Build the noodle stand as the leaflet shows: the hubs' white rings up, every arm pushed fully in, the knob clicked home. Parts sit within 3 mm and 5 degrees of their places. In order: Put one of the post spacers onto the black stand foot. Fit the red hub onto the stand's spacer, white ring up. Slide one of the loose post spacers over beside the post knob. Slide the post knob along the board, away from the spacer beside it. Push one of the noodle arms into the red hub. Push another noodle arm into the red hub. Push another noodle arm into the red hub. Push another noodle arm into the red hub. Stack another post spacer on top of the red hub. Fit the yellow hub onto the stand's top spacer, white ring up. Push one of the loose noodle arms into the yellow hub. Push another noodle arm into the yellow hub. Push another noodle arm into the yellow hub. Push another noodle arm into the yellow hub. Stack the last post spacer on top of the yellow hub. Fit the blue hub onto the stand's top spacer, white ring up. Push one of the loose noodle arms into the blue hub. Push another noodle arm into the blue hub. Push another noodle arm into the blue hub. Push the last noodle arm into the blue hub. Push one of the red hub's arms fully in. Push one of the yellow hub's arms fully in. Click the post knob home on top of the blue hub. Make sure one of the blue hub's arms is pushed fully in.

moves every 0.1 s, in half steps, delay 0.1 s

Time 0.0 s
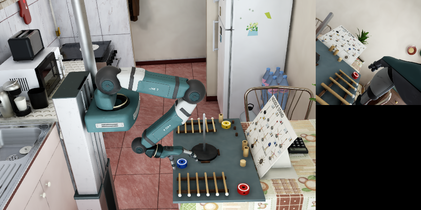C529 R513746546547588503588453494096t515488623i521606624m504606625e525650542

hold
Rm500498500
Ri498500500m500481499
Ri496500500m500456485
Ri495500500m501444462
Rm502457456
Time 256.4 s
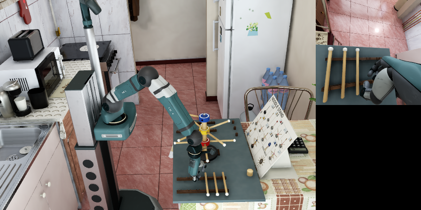C529 R535777560543580542441560446008t518531607i518564608m506543574e478653592

R512508463500578500500
R514502469500574500500
R511504474498566499500
R508516484498546499500
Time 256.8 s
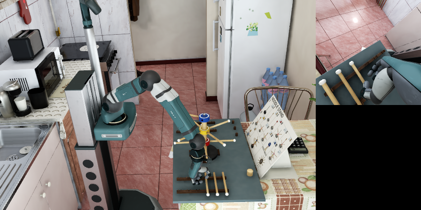C529 R538780550559580508420560491008t518531607i518564608m506543574e480657590

R505528491500526500500
R503522495500510500500
R501508498
hold
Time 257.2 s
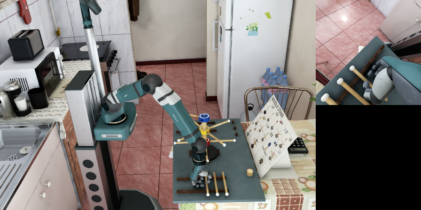C529 R539784548560580497420560504008t518531607i518564608m506543574e482661589

hold
hold
R504510500
R506522501
R508526502
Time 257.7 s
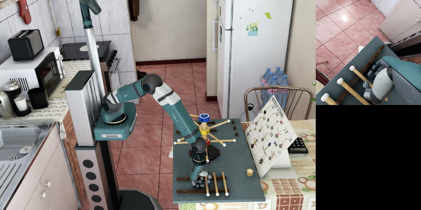C529 R539784548560580497420560504008t518531607i518564608m506543574e482662588

R507524499t500505500i500495500
R505514498
R503510499i500495500
Ri500495500
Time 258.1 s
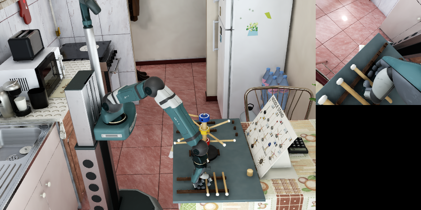C529 R540788548560580497420560504005t518533607i518562608m506543574e484665588

Rt500496500i500496501
Ri500496501
Rt501502498i501497498
Rt501513494i502490493m500500497
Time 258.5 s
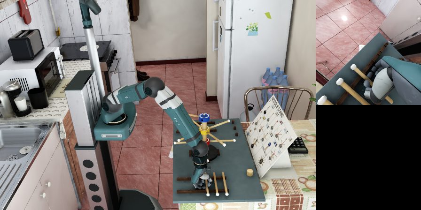C529 R540789548560580497420560504002t518533607i519556608m506543574e484665588

R504500500t502521488i504483487
R504476502498496499500t502521487i504482486m500500497
R503446508500490500500t503521488i505480486m500500497
R505418525500470500500m500500497
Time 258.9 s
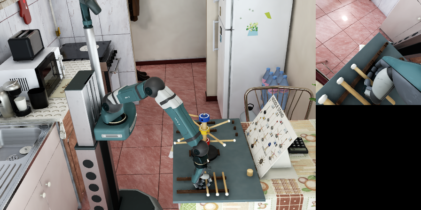C529 R541788548560580498420560503000t518537605i519555607m506543572e484664588

R512404542500450500500i505480485m500500497
R525400560500442500500t503520487i505480484m500500497
R538404571500444500500
R547412578498452499500m500500497
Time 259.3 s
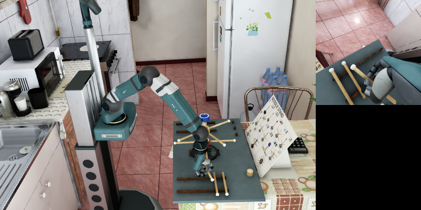C529 R544769557558580516423560479000t518537605i519554608m506543568e478652596

R554420582499458497500
R562426586497462496500t502520487m500500497
R566430586497466496500
R571434586499468497500
